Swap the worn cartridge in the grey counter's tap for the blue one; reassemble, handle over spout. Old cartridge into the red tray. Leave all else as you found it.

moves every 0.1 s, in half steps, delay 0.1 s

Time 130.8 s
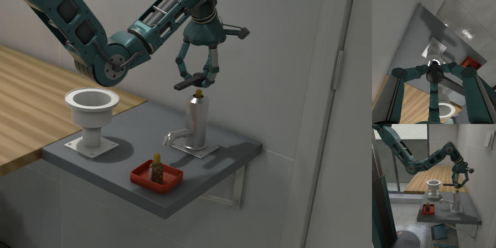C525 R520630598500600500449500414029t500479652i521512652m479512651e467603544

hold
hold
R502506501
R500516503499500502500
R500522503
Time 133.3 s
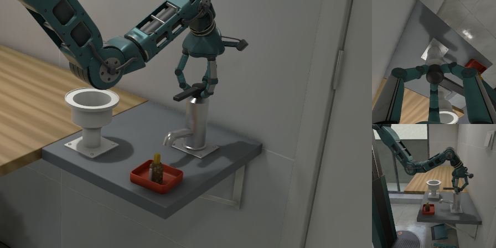C525 R520637598500600500449500414028t500480651i521512651m480512651e466605543

R500496500
R500492500
hold
R500492500
hold
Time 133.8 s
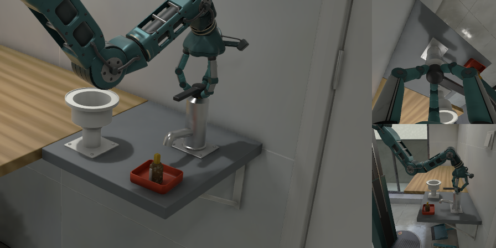C525 R520637598499600499449499414028t500480651i521512651m479512651e466605543

hold
R500496500t500517492i478488488m521488488
R500498500t500499500i499500500m501500500
R500500500i501500500m499500500
Rt500499500i501500500m499500500
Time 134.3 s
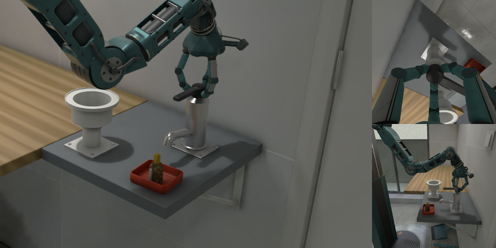C525 R520637598500600499449499414032t500478652i522513652m478513652e466605543

Rt500499499i501500499m499500499
R500500500t500498499i501501499m499501499
R500488500t500489500i507504500m493504500
R498472499t500484501i513508501m486508500
R498454496501500498500t500482501i516509501m484509501
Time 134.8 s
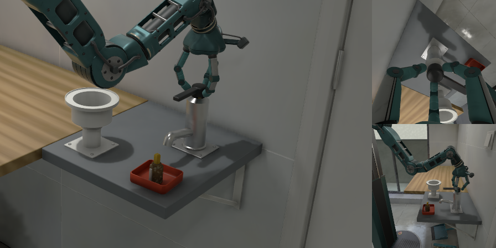C525 R520635598499600499449499414045t500470651i527516651m473516652e466604544

R495438494t500488501i510506501m490506501
R483432483
R472432474t500497500
R475448477
R485466484
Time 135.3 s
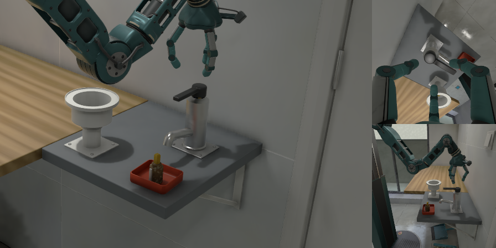C525 R516618594501600500449500414074t500455652i539523653m461523653e468602545

R491486491
hold
hold
R502500501
hold
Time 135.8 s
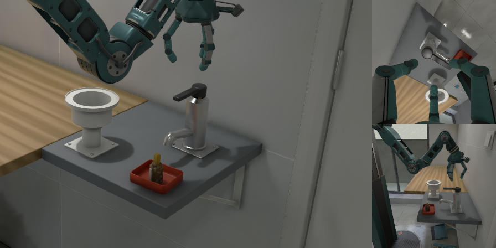C525 R514616593500600500449500414074t500454652i539523653m461523653e468602545

hold
hold
hold
hold
hold
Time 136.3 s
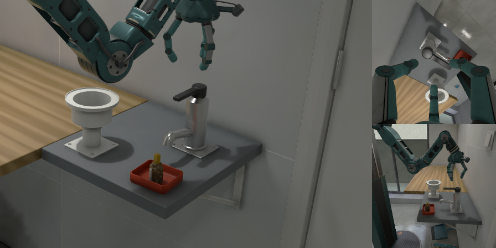C525 R514615593500600500449500414074t500454652i539523653m461523653e469602546

hold
hold
hold
hold
hold
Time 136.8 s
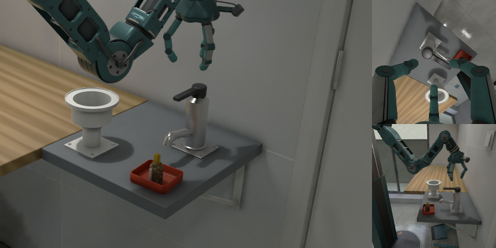C525 R514615593500600500449500414074t500454652i539523653m461523653e469602545

hold
hold
hold
hold
hold
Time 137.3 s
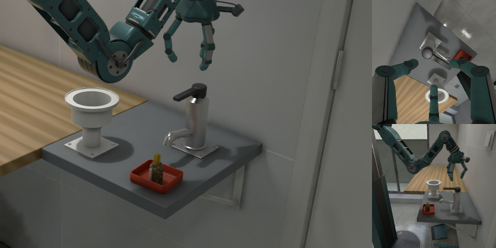C525 R514615593500600500449500414074t500454652i539523653m461523653e469602545

done
